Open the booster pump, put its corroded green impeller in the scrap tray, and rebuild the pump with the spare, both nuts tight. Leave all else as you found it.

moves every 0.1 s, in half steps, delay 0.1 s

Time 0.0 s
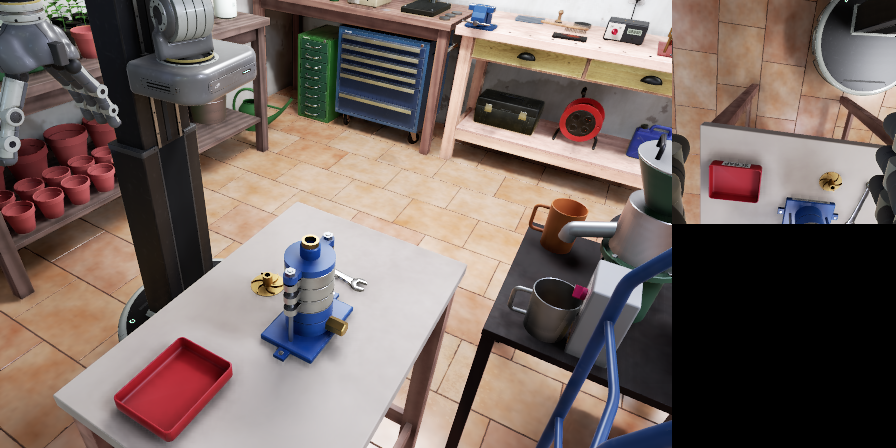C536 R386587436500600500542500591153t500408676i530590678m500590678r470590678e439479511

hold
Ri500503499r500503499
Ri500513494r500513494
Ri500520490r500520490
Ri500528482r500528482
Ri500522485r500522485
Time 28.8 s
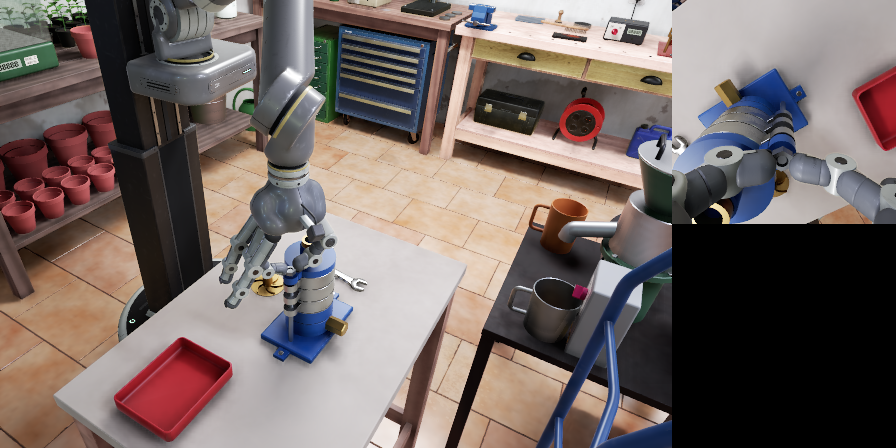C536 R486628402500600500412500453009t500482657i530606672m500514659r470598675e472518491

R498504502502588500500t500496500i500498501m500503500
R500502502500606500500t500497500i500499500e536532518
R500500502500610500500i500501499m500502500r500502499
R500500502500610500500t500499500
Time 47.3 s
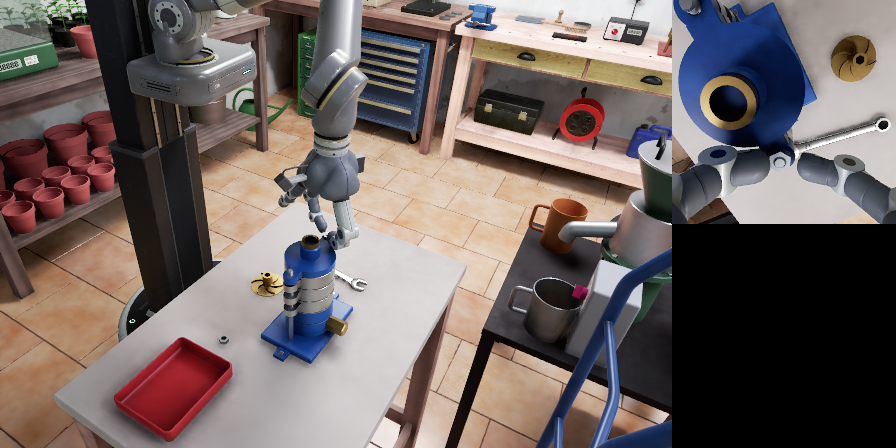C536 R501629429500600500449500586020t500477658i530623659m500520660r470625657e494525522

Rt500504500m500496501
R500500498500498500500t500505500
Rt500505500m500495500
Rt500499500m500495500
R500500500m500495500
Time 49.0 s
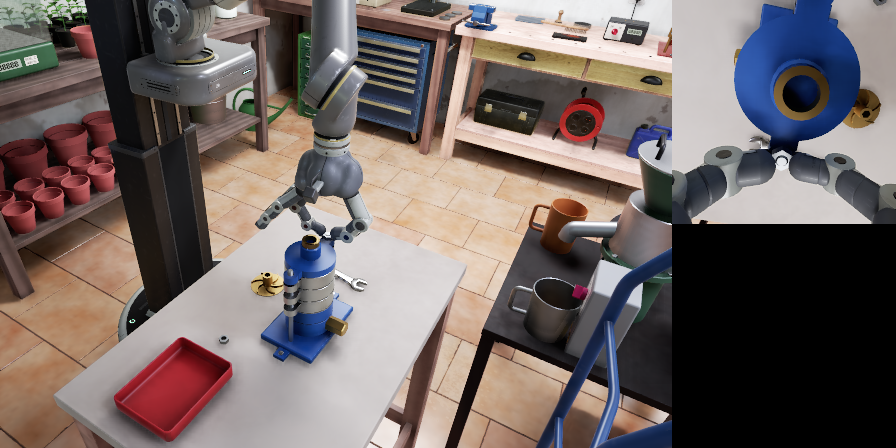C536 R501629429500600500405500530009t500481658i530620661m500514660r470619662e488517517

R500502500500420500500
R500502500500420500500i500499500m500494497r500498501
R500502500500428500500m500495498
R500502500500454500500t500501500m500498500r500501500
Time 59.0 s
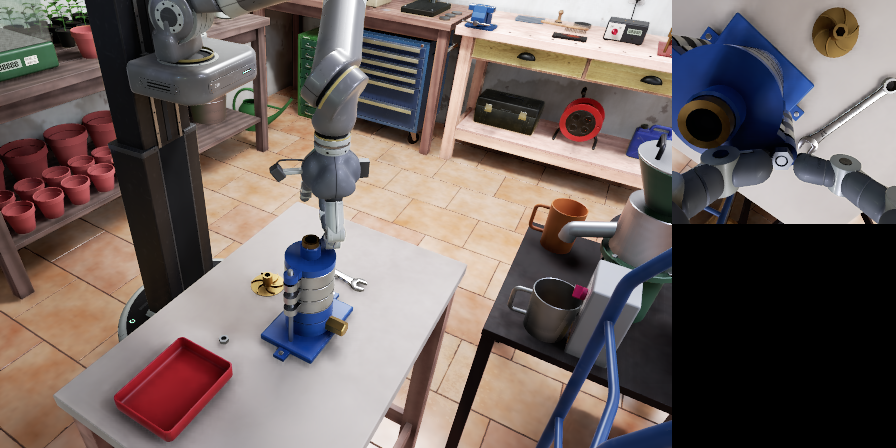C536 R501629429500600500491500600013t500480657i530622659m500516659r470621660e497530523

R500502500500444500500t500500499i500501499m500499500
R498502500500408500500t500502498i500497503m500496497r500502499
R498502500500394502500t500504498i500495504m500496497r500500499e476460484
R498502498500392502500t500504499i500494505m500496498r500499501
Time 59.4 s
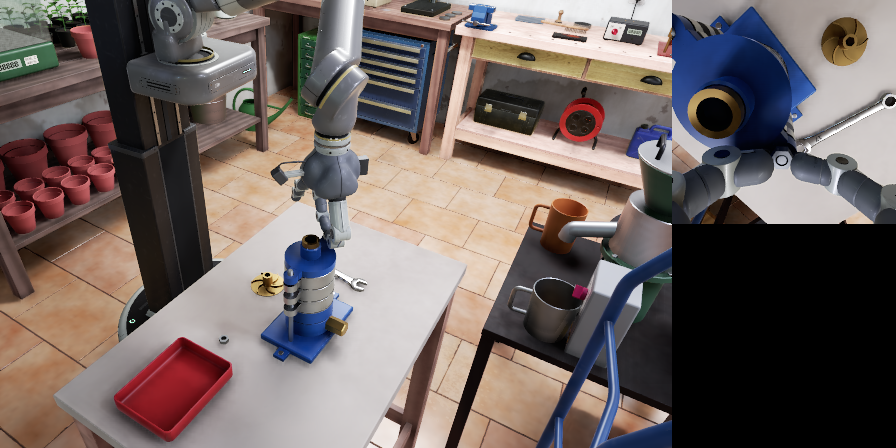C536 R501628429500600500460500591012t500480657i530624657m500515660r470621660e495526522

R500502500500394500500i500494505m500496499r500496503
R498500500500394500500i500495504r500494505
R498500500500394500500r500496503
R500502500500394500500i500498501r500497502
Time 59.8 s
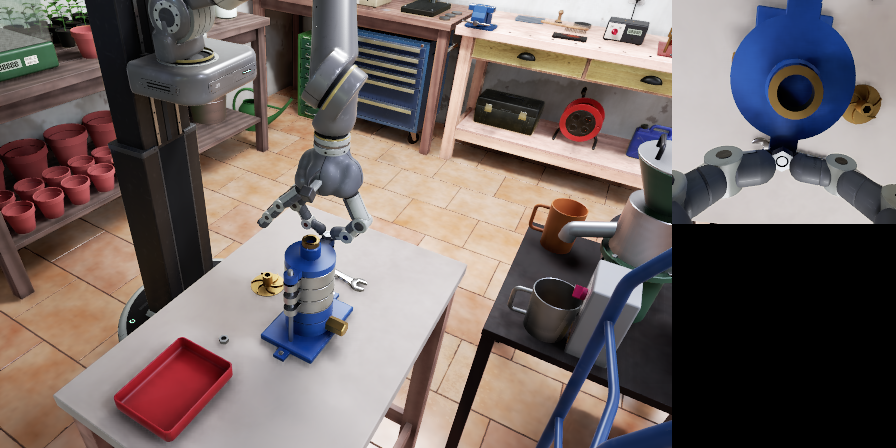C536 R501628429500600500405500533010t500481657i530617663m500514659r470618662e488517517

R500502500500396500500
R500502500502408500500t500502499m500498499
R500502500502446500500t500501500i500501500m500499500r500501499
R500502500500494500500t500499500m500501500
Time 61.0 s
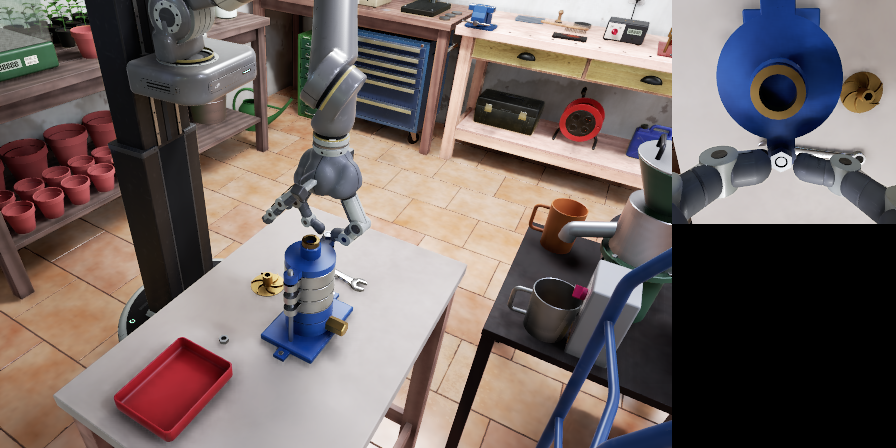C536 R501629429500600500423500563016t500478657i530616665m500517659r470616664e492521519

R502502500500606500500t500503499i500506495m500497499r500505496
R500500500498592500500t500505501i500506495m500496501r500505496
R500500500500550500500t500505501m500496501
R500500500500500500500m500496501
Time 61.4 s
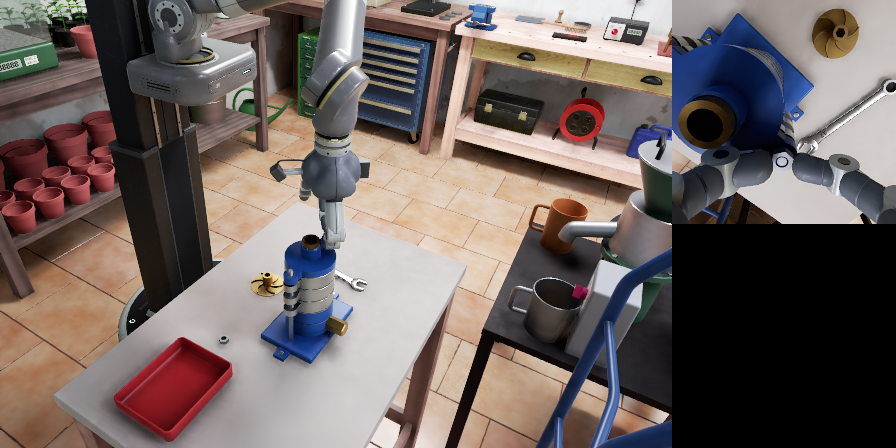C536 R501629429500600500490500599012t500480657i530623658m500516659r470623659e497531524

R498502500500444500500t500502499i500499500m500496498r500499500
R498502500500406500500t500501498i500496503m500495497r500497503
R498502500500394500500i500494505r500497503
R498502500500392500500i500497503r500494505
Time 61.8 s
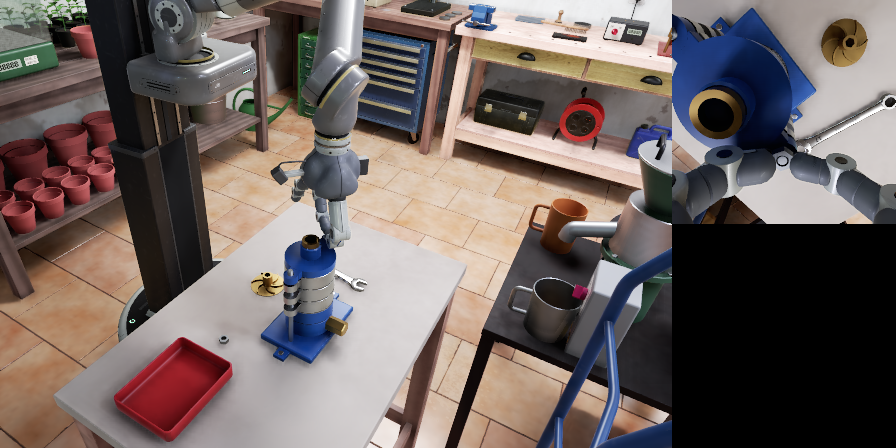C536 R501628429500600500460500591010t500481658i530622658m500515660r470623658e495526522

R498500500500394500500i500497503m500497498r500497503
R500500498500394500500i500496503
R500500498500394500500t500504499m500496498r500498501e472470478
R500500498500394500500
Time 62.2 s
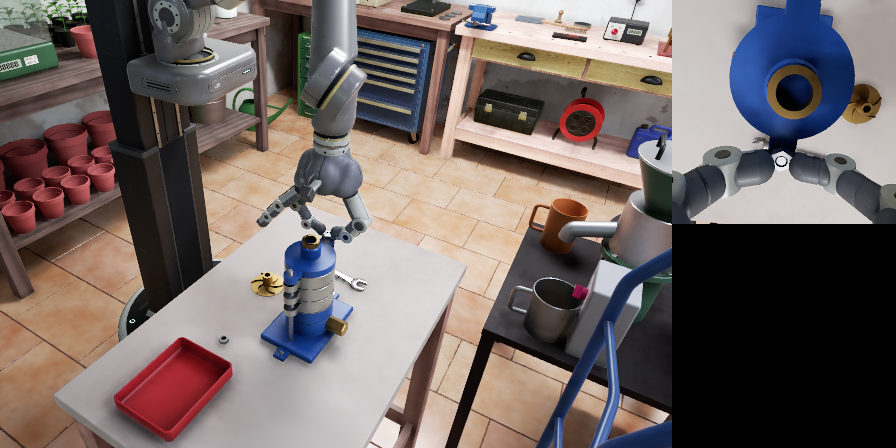C536 R501628429500600500406500533010t500481657i530618662m500514659r470620661e488517517

R500500500500394500500
R500502500500408500500t500502499m500497499
R500502500500446500500t500500499m500499500r500501500
R500502500500496500500t500498500m500501500r500501499
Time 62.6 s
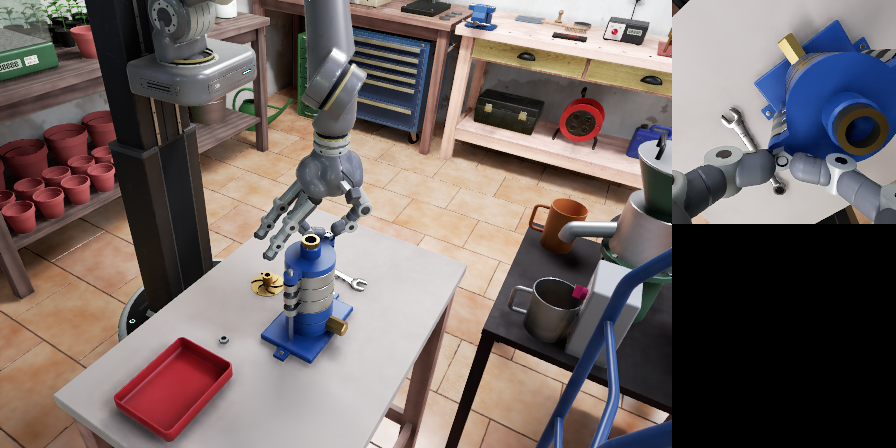C536 R501628429500600500410500457010t500481657i530615664m500514659r470617663e482510512

R500502500500552500500t500497500m500503500
R500502502500592500500t500497500
R500500502500608500500
R500500502500610500500r500502498
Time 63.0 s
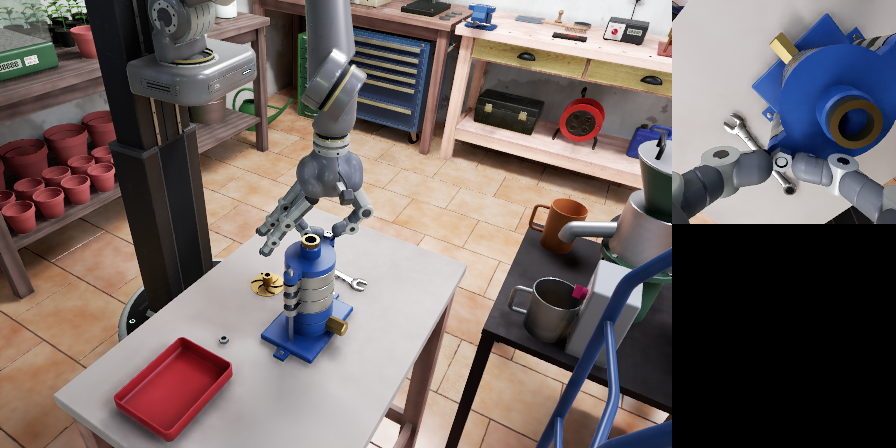C536 R501629429500600500401500485014t500479657i530615664m500516659r470614666e484513514

R500500500500608500500i500503498m500502500
R500500500500606500500i500506495
R502500500500608500500t500500501i500507495r500514488
R502500502500608500500t500501501i500507495m500499500r500514488
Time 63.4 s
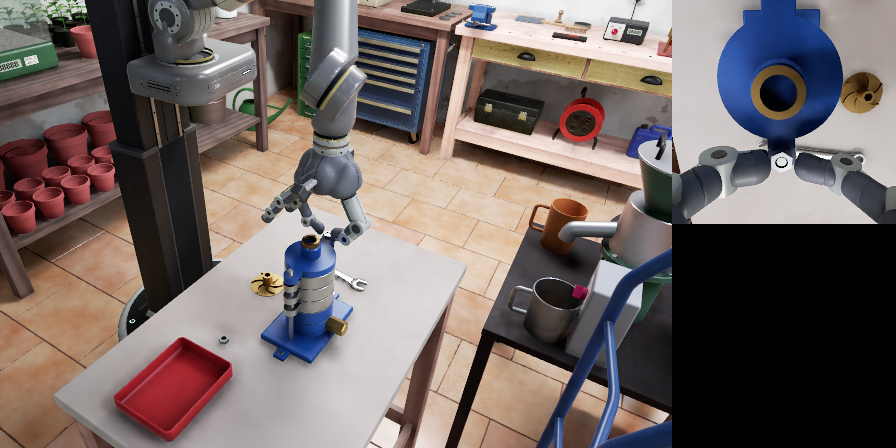C536 R501629429500600500423500563017t500478657i530618662m500518660r470610669e491521519

R502500502500608500500t500503499i500502499m500495498r500512490
R500500500500592500500t500505500i500501499m500496500r500509493
R500500500500550500500t500505500i500501499m500496501
R500500500500498500500m500497502
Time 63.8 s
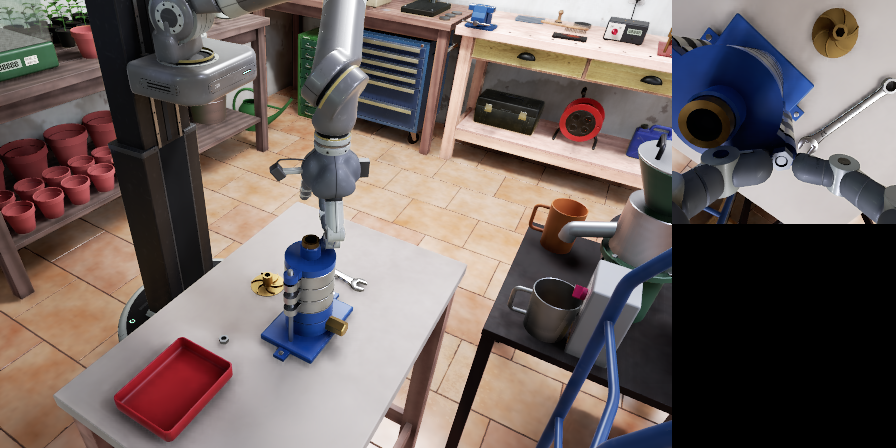C536 R501628429500600500490500600012t500480657i530623659m500515659r470620662e497530524

R498500500500444500500t500500499m500499500r500502498e492482492
R498502500500408500500t500501498i500498502m500496497r500497502
R498504500500394500500t500503498i500496503m500494497r500495505
R498502500500392500500m500495498r500494505
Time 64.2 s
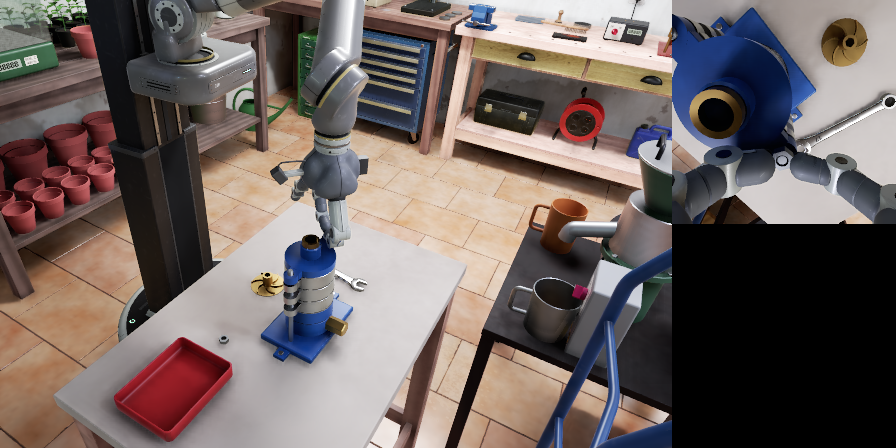C536 R501628429500600500459500591011t500481657i530624657m500515660r470624658e495527522

R498500500500394500500t500504499i500497503m500494498r500495504
R500500498500394500500t500505499i500494505r500496503
R500502498500394500500t500505498i500493506m500493497r500495504
R500502498500394500500t500506498i500495504m500492496r500495504
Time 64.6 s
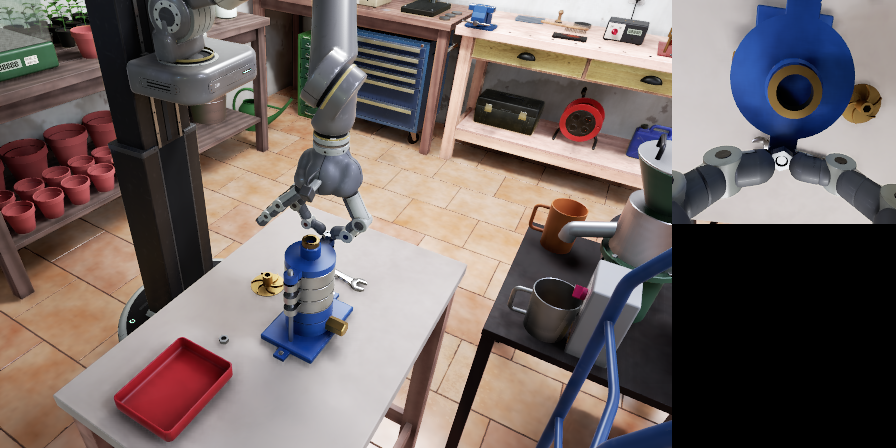C536 R501628429500600500405500533010t500481657i530620661m500514660r470617663e489517517

R500502498500394500500
R500502500500408500500t500504498m500494497r500498501
R500502500500446500500t500501500i500501499m500498500r500502498
R500502500500482500500t500499500m500501500
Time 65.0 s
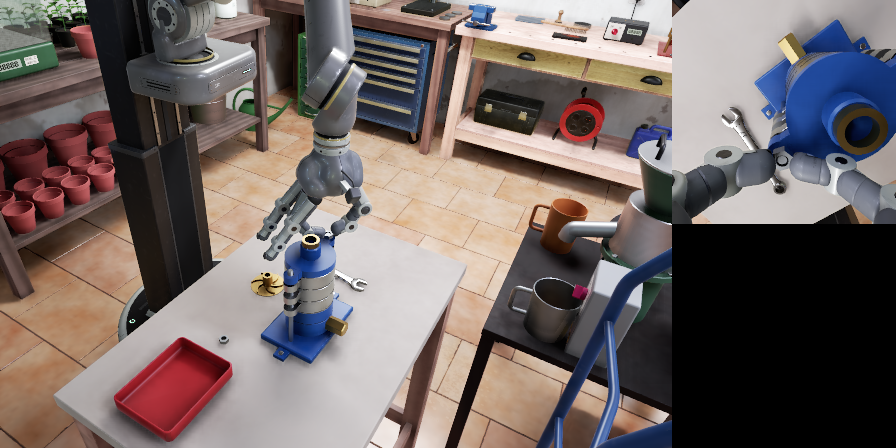C536 R501628429500600500410500457010t500481658i530615665m500514660r470612667e482510512

Rt500497500m500503500r500503498
Rt500496500
Rm500503500
Rt500499500i500503498m500502500r500503498
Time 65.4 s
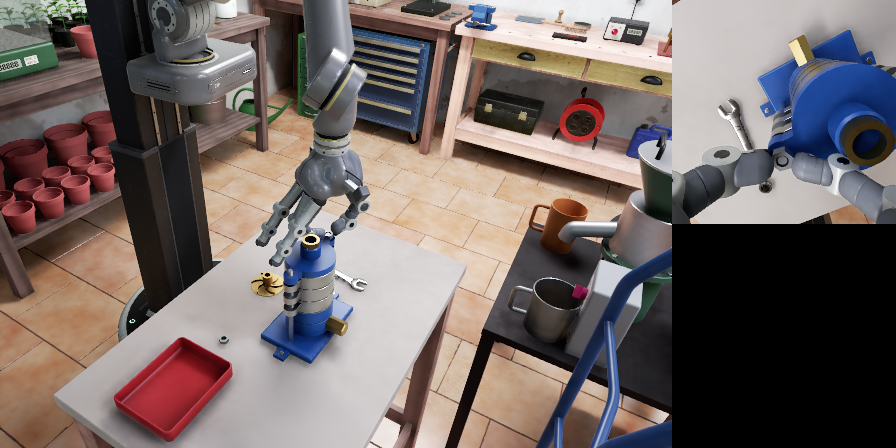C536 R501628429500600500414500450014t500479658i530615665m500516660r470615664e481510512

R500500500500514500500i500506495m500502500r500506495
R500500500500554500500i500507494r500507494
R498500502500592500500r500506495
R500500502500608500500
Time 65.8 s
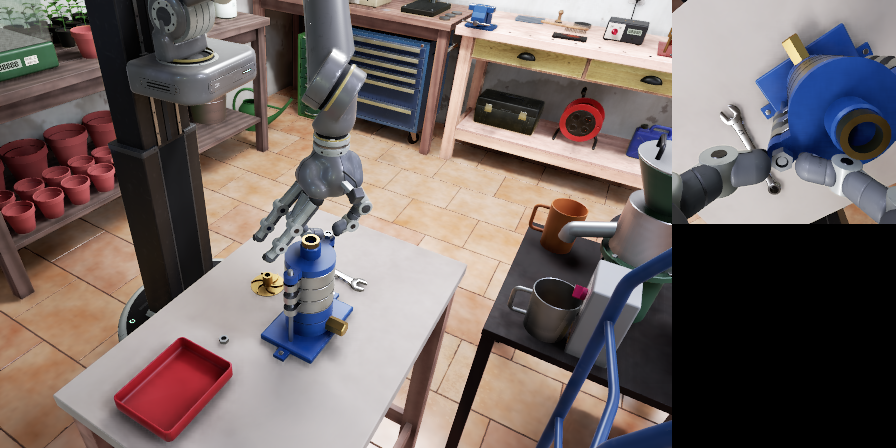C536 R501628428500600500406500466018t500478658i530619662m500519660r470620661e482511513

R500500502500608500500i500505496r500502498
R500500500500606500500
R500500500500606502500i500505496e536548526
R502500500500608502500r500501499
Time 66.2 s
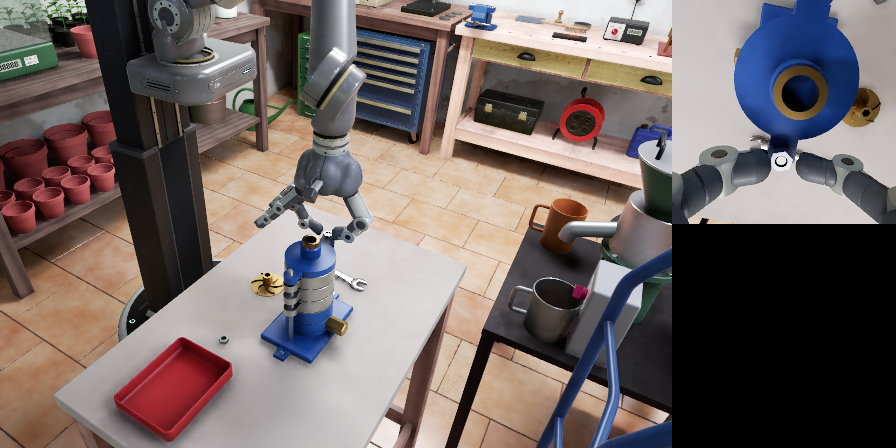C536 R500628429500600500411500546018t500478658i530622659m500519660r470624658e490518518

R504502502500608500500t500501500m500499500
R502500500500606500500t500503499i500499500m500495498r500498502
R500500500500592500500t500505500i500502498m500495500r500501500
R500500500500550500500i500502498
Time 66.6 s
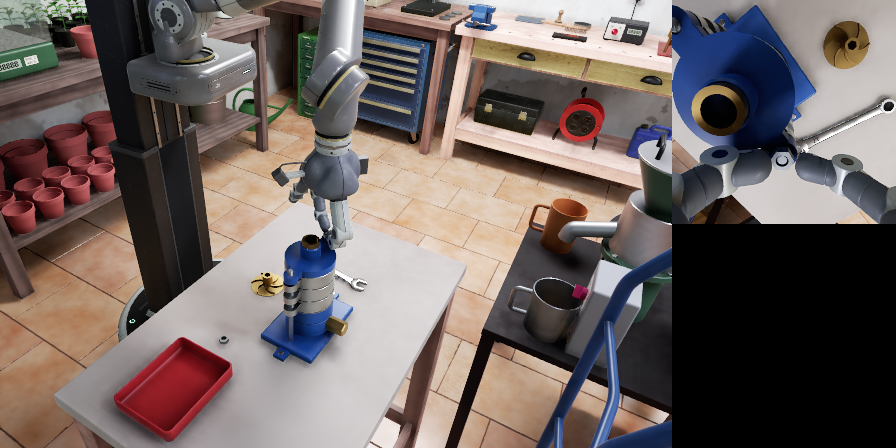C536 R501628429500600500474500597016t500479658i530622659m500518660r470624657e496529523

R498500500500498500500t500504500m500496501
R498502500500444500500t500501499m500496498r500498501
R498502500500408500500t500501498i500501499r500496504
R498502500500394500500i500499500r500494505
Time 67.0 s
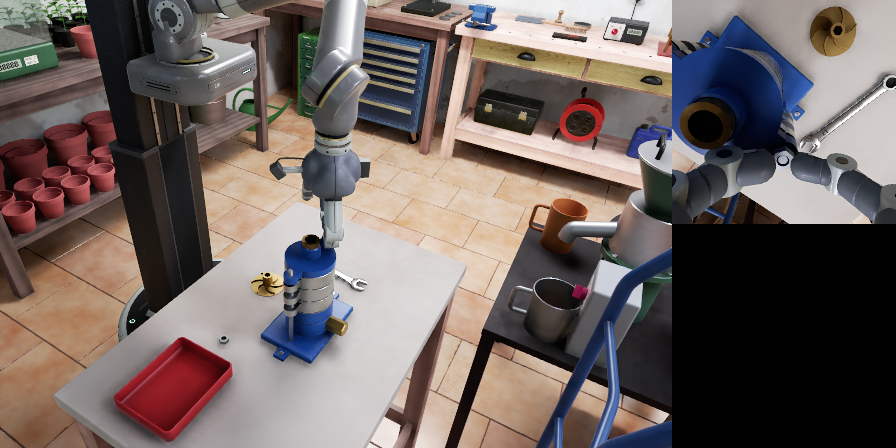C536 R501628429500600500478500598011t500481658i530621660m500515660r470624657e497529523

R498502500500392500500r500494505
R498500498500394500500r500497502
R498500498500394500500t500503500i500503498m500496499
R500500498500394500500
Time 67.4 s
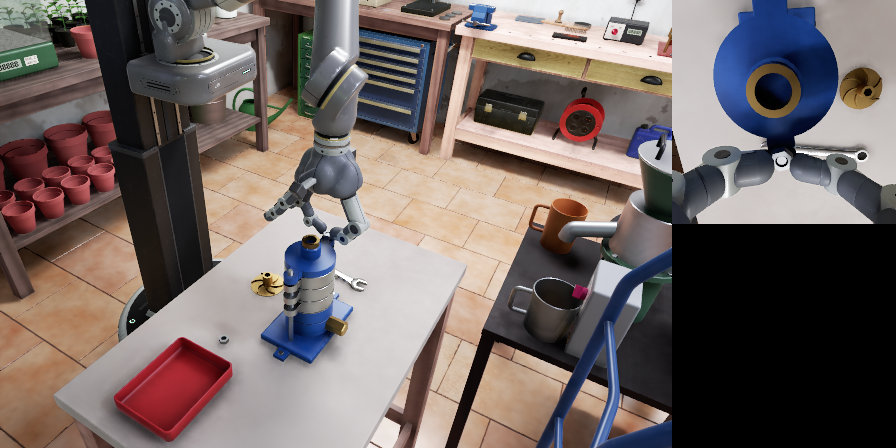C536 R501628429500600500414500551011t500481657i530616665m500515659r470614666e490519519

R500500498500394500500
R500502498500396500500
R500502498500408500500t500502499i500501499m500497499r500504497
R500502500500446500500t500501500i500499500m500499500r500501499
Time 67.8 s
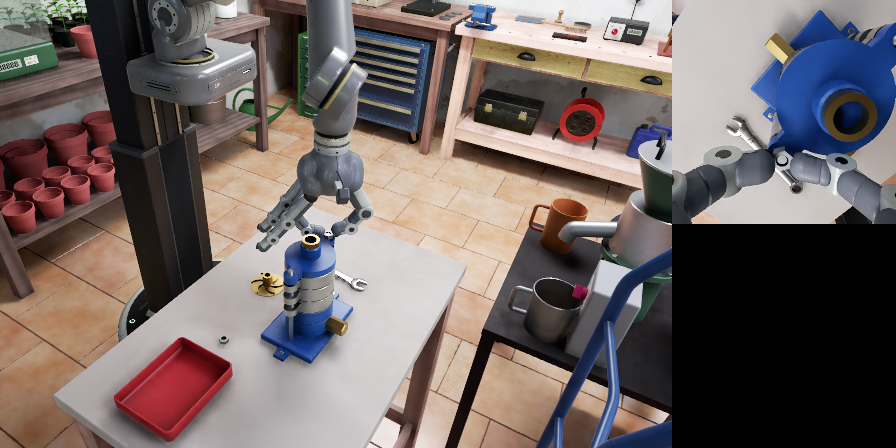C536 R501628429500600500404500473011t500481658i530618663m500515660r470614666e483511513

R500502500500496500500t500499500m500501500r500501500
R500502500500552500500t500497500i500501499m500503500e522520514
R500502502500594500500r500501499
R500502502500608500500r500499501
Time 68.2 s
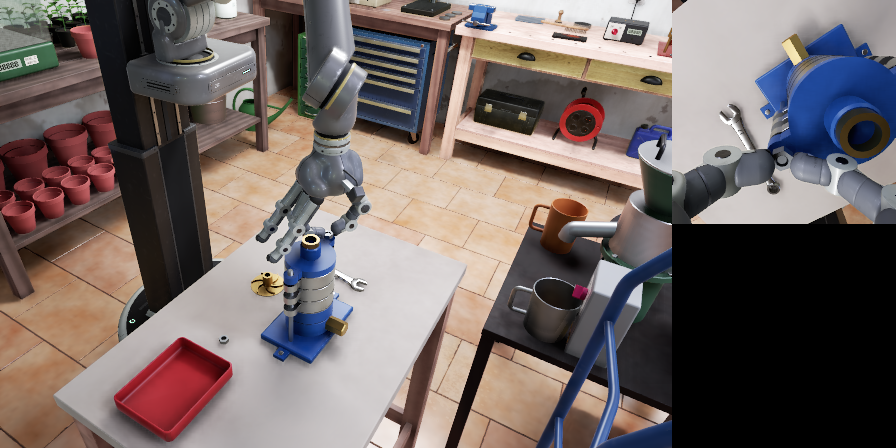C536 R501628429500600500406500466012t500480658i530612667m500515660r470614666e483511513

R500500502500608500500i500506496m500502500r500499501
R500500500500608500500i500506495r500505496
R502500500500608500500i500507494r500506495
R502500500500608500500i500507494m500501500r500507495
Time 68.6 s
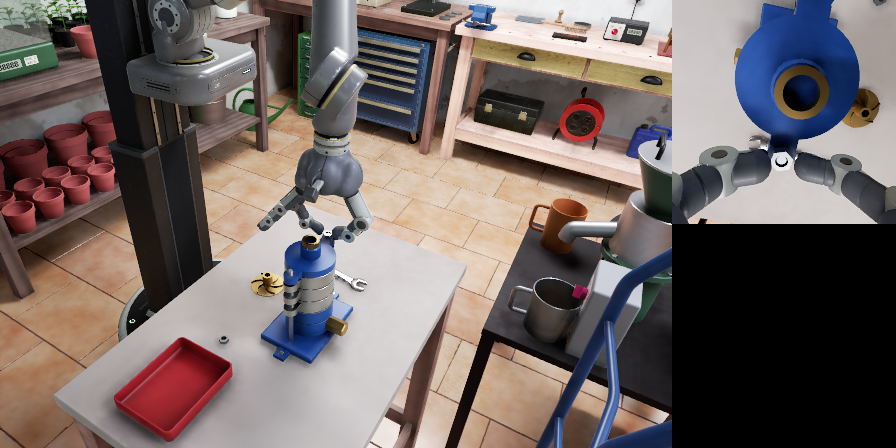C536 R500628429500600500411500546017t500478658i530616664m500518660r470614666e490519518

R500500502500608500500t500501500i500507494m500499500r500509492
R500500502500608500500t500503499i500502498m500496498r500506495
R502500500500592500500t500505500i500503498m500495500r500505495
R502500500500548500500
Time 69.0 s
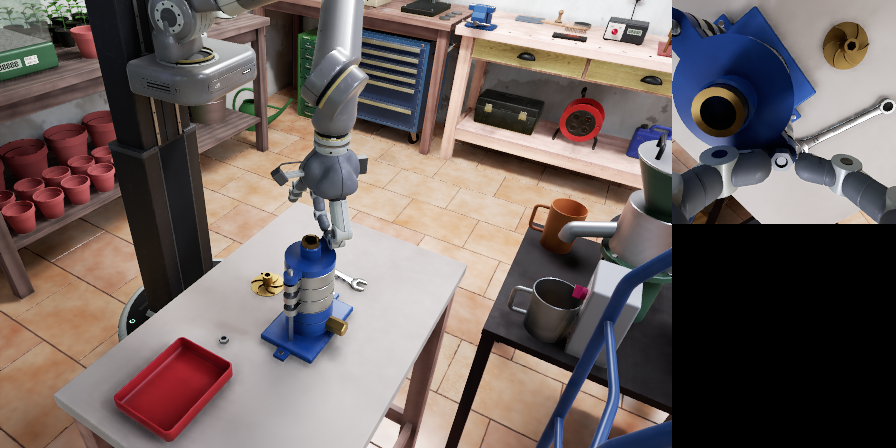C536 R501628429500600500475500597016t500479657i530623658m500518659r470622659e496528523

R500500500500498500500t500499500m500497501
R498502500500446500500t500501499i500499501m500496498r500502498
R498502500500408500500i500495504r500502498
R498502498500394500500t500504499i500494505m500496498r500501499e476460484
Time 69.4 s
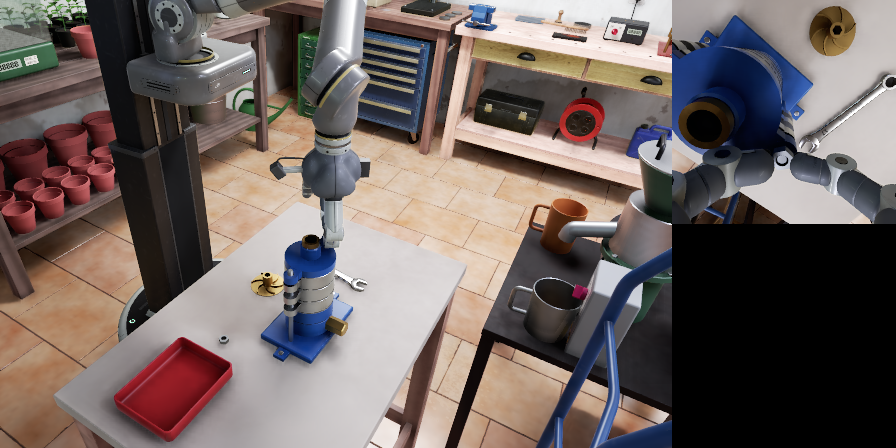C536 R501628429500600500478500598011t500480657i530625657m500515660r470620661e496529523

R498500498500394500500i500494505r500501499
R498500498500394500500t500503499i500496504
R498502498500394500500i500497503r500502498
R498502498500394500500
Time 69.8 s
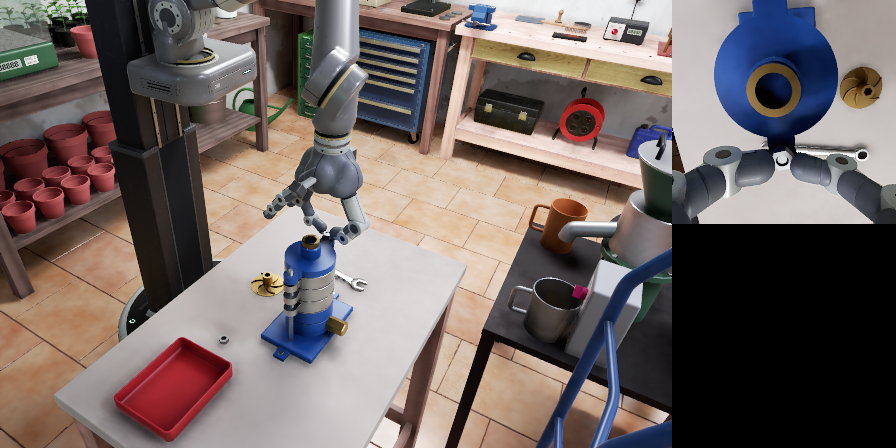C536 R501628429500600500414500551011t500481657i530618662m500515660r470617663e490519519

R498502498500394500500i500501499
R500502498500394500500
R500502498500408500500t500502500m500497499r500503498
R500502498500446500500t500501500i500501499m500499500r500501499
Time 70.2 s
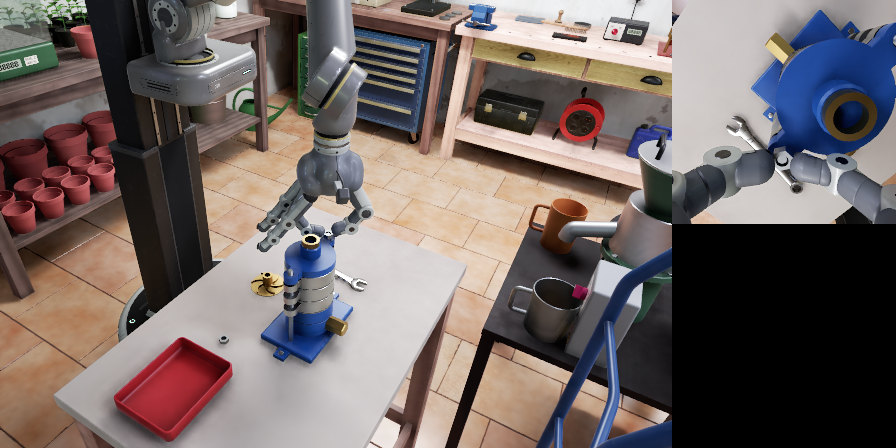C536 R501628429500600500404500472011t500481657i530616664m500515659r470615665e483511514

R500502500500494500500t500499500i500501499m500501500
R500502500500552500500t500497500m500503500
R500502500500594500500
R500502502500608500500
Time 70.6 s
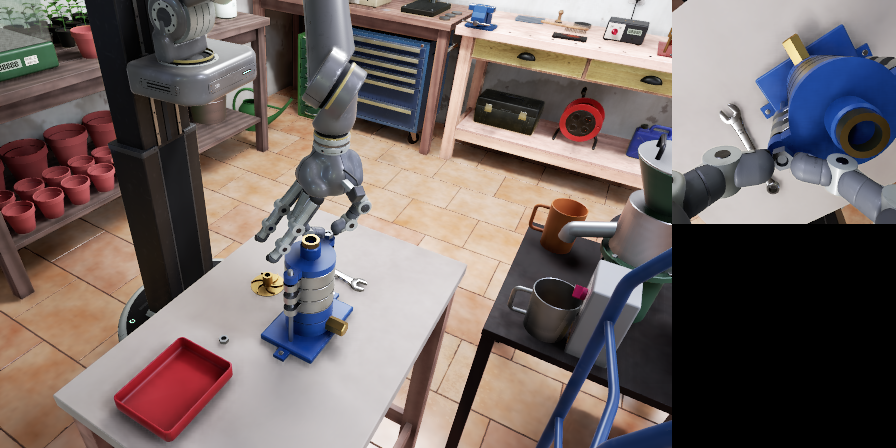C536 R501628429500600500406500466013t500480657i530613666m500516660r470616665e482511513

R500500502500610500500e538538528
R500500502500608500500t500501500i500506495m500501500r500503498
R502500500500608500500t500501500m500501500
R502500500500608500500i500509493r500505496
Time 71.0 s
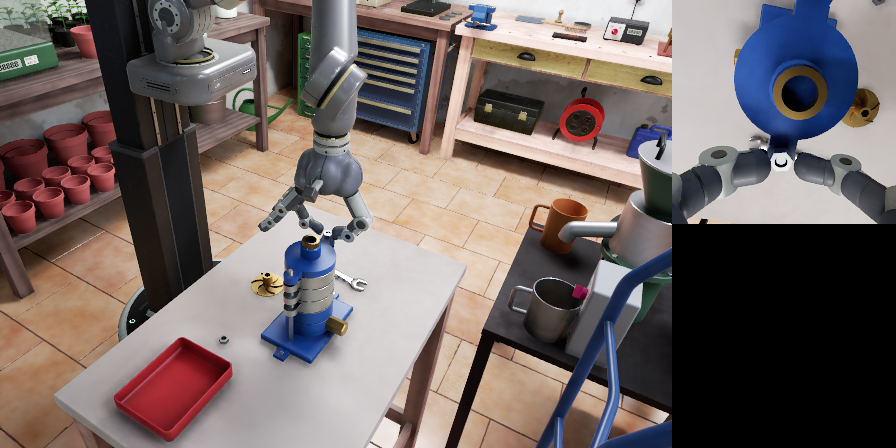C536 R500628429500600500411500546017t500478657i530613667m500518660r470617664e490519518

R502500500500608500500t500501500i500511491m500499500r500506495
R502500502500606500500t500503499i500508493m500496498r500504497
R502500502500592500500t500505500i500506495m500496500r500504496
R500500500500550500500t500501501m500496501r500502498
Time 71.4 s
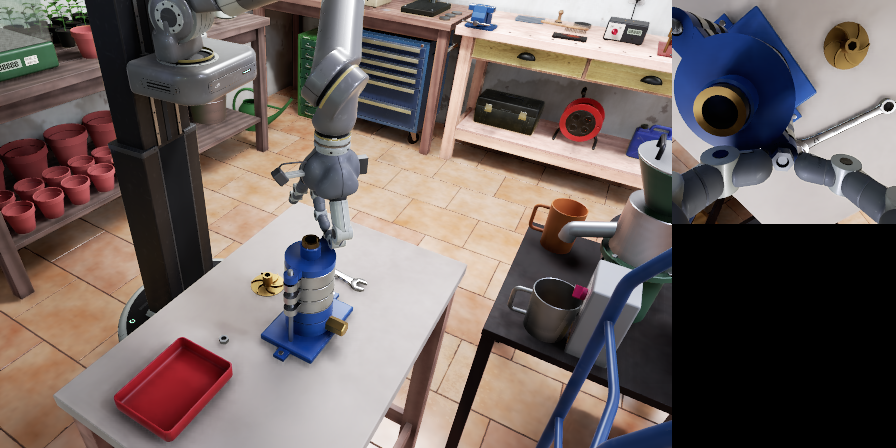C536 R501628429500600500474500597015t500479657i530622660m500517659r470623659e496528523

R498500500500498500500t500499501m500497502
R498502500500444500500t500502499i500502498m500496498r500502498
R496502500500408500500i500499501r500500499
R498502498500394500500i500498502r500499501
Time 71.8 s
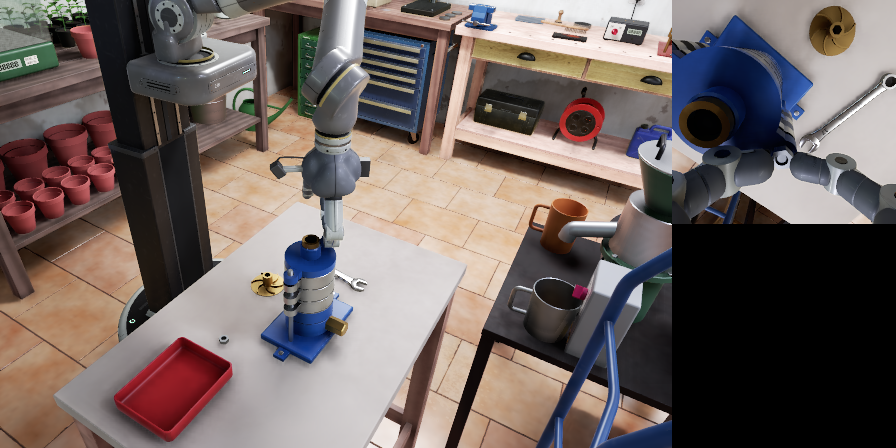C536 R501628429500600500478500598011t500480658i530623659m500514660r470622660e496529523

R498502498500392500500m500497498e476462482
R498502498500392500500i500499501r500501499
R498502498500394500500i500499501
R498502498500394500500
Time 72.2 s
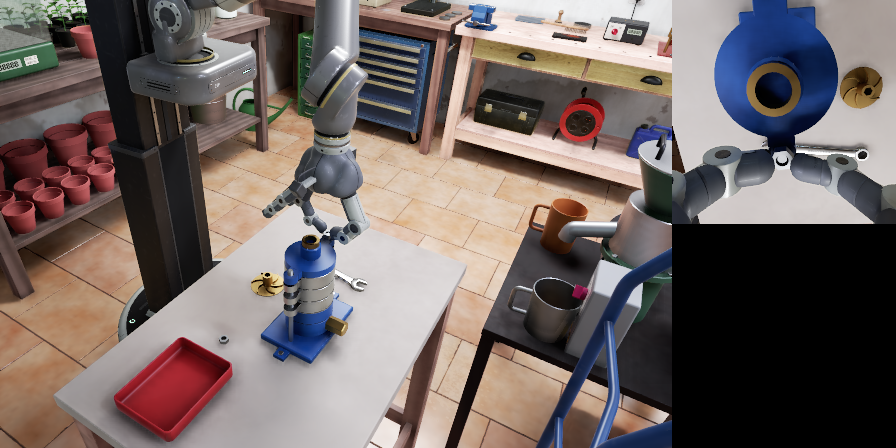C536 R501628429500600500414500551011t500481657i530621660m500515659r470620661e491520519

R498502498500394500500i500499501r500498501
R500502498500394500500
R500502498500408500500t500501499m500498499
R500502498500446500500t500501500m500499500r500501499
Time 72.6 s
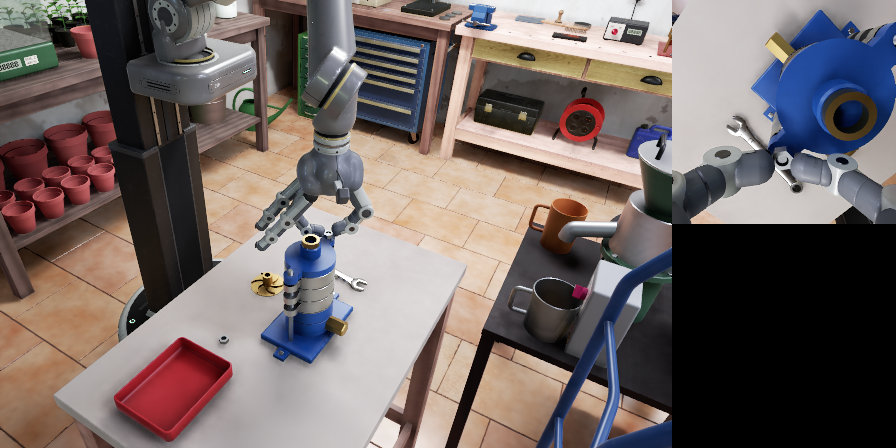C536 R501628429500600500404500473011t500481657i530620661m500515659r470618663e483512514

R500502498500482500500t500499500i500501500m500501500r500502499
R500502500500498500500t500498500m500502500r500502499
hold
Rt500498500m500502500
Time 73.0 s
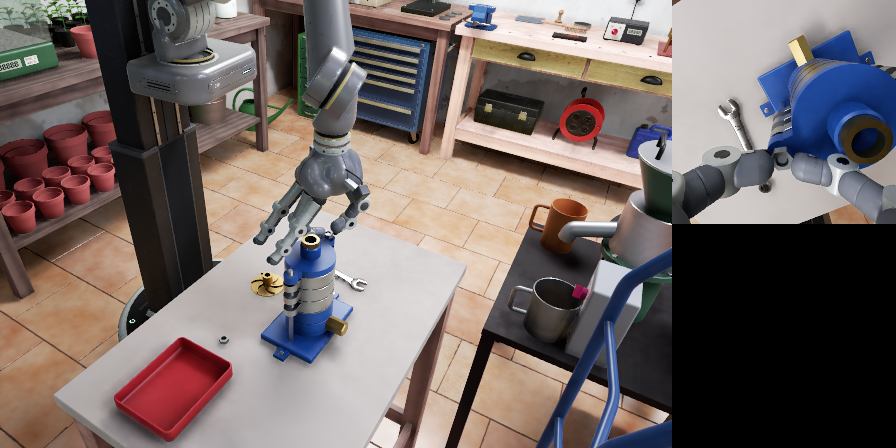C536 R501628429500600500414500450013t500480657i530619662m500516659r470620661e481510512

hold
R500498500500514500500
R500498500500554500500i500504496m500501500r500502498
R500500500500592500500i500506495m500501501r500503497
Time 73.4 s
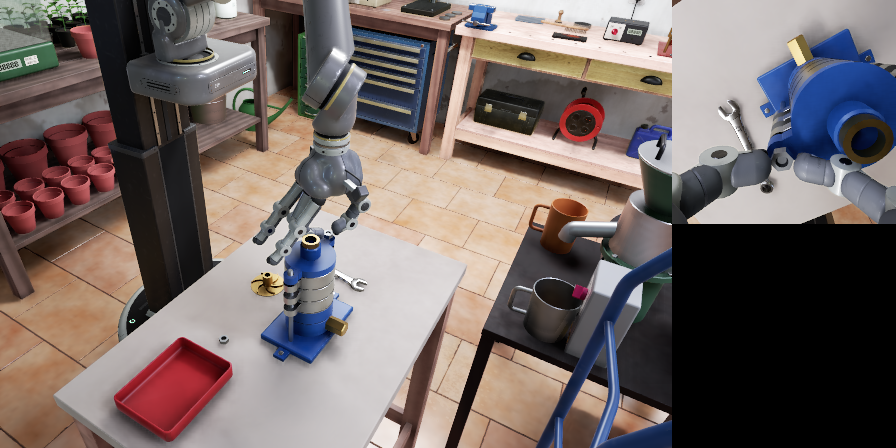C536 R501628429500600500411500454016t500478657i530618663m500518659r470620661e481510512

R500502502500606500500t500500501i500505496m500501501r500504496
R500500502500608500500m500501501
R500500502500608500500i500504496r500503498
R502500502500608500500
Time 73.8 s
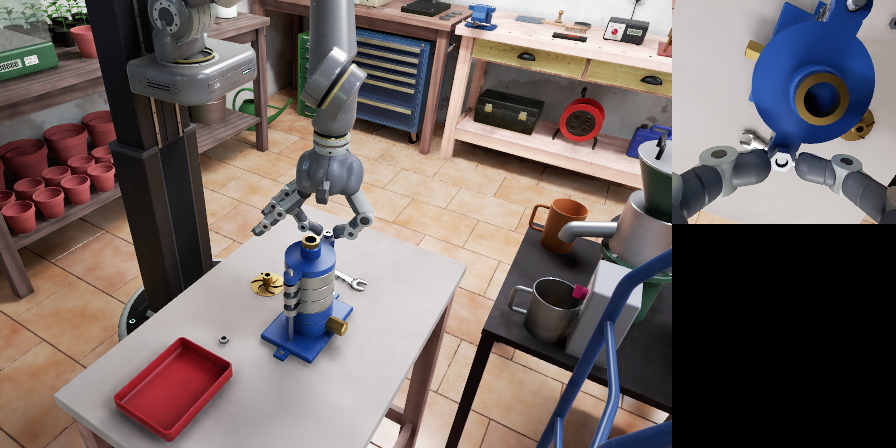C536 R500628429500600500404500527017t500478658i530622660m500518660r470623658e488516517

R502500500500608500500
R502500500500608500500t500501500m500499500e532552522
R500500500500606500500t500503499i500498502m500496498r500498502
R502502500500592500500t500505500i500501500m500495500r500499500
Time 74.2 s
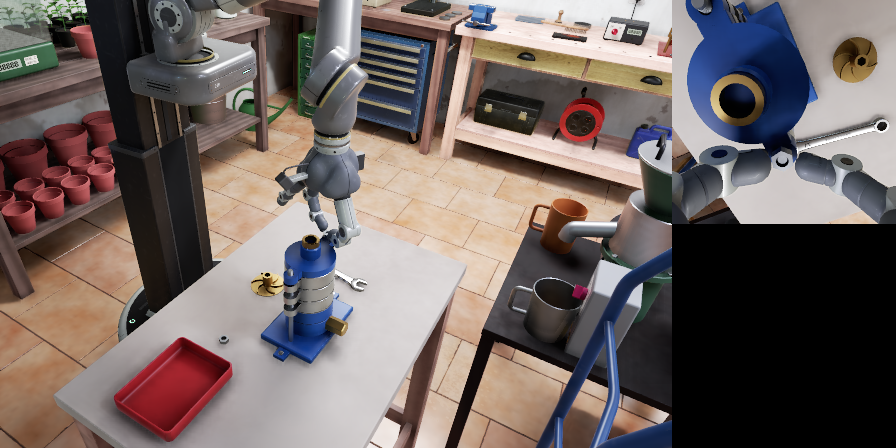C536 R501628429500600500455500589017t500478658i530624657m500519660r470625657e495526522

R500500500500550500500t500505500m500495500
R500500500500498500500t500499500m500500501
R498502500500444500500t500502498i500498502m500496497r500502499
R498502500500408500500i500497502m500496497r500502498
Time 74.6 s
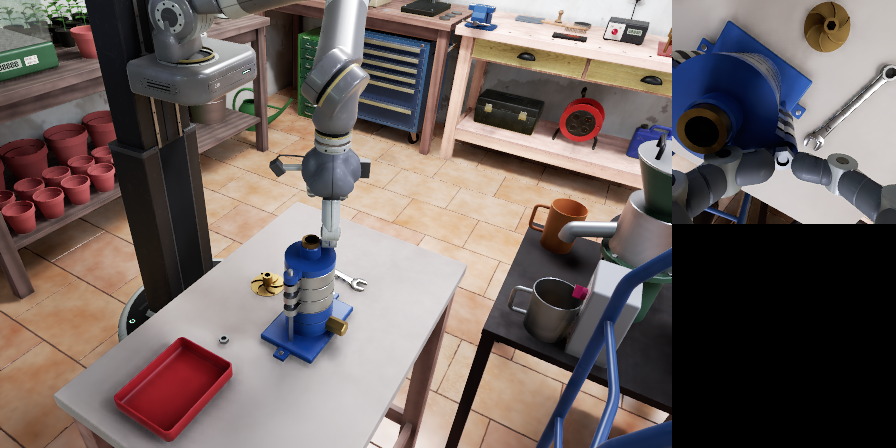C536 R501628429500600500492500600012t500481658i530624657m500516660r470620661e498531524

R498500500500394500500t500504499i500497503m500495498r500501499
R498500500500394500500r500498502
R498500500500394500500i500495504r500495504
R498502500500394500500i500497502r500497503
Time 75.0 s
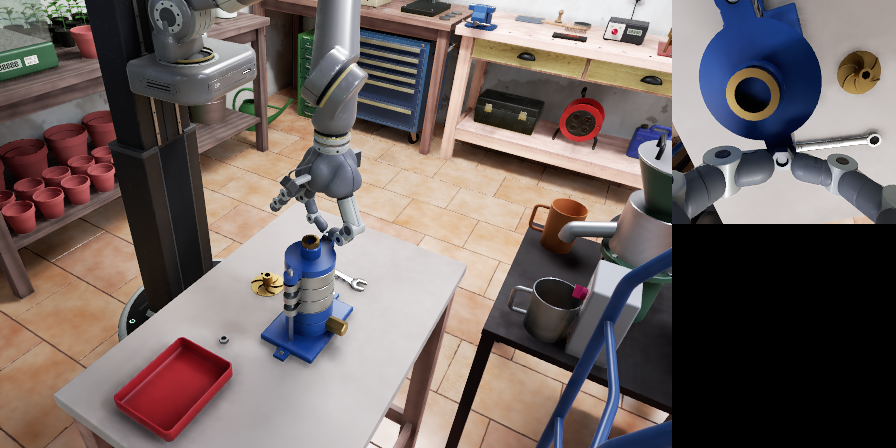C536 R501628429500600500426500568012t500481658i530621660m500515659r470621660e492521520

R498502498500394500500r500499500
R500502498500394502500i500498502r500499500
R500502498500394502500
R500502500500408500500t500502499i500498501m500497499r500499501
